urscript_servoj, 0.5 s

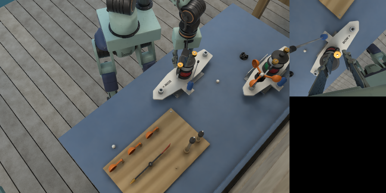R joints 33 6 66 128 -7 50 48, 325 167 179, -1 0 -100, -19 -98 0, 33. Torso joints 378. Base. Camera 852 -168 1004, -45 15 -88, 31 95 0
servoj([0.5809, 0.1134, 1.1438, 2.2314, -0.1293, 0.8708, 0.8346])
rq_move(193)
set_torso([0.378])
set_base([0.000, 0.000, 0.0000])

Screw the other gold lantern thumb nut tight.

servoj([0.7631, 0.2235, 1.3837, 2.2333, -0.2806, 0.8909, -0.1056])
